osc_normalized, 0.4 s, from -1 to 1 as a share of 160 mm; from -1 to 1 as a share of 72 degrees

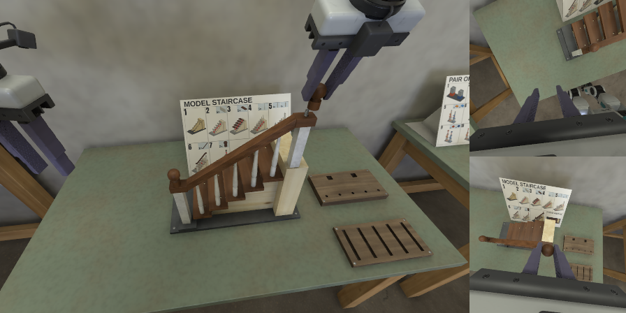R 552 -110 1171, 40 10 -91, 24 -97 0, 29. L 389 379 1077, 0 0 -100, 1 -100 0, 45. Base. Head 6 43. Camera 153 9 1359, 73 8 -68, 11 -99 0

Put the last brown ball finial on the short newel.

[0.044, 0.033, -0.047, 0.000, 0.000, 0.000, 1.00, 0.000, 0.000, 0.000, 0.000, 0.000, 0.000, 0.29, 0.000, 0.000, 0.000, 0.000, 0.000]
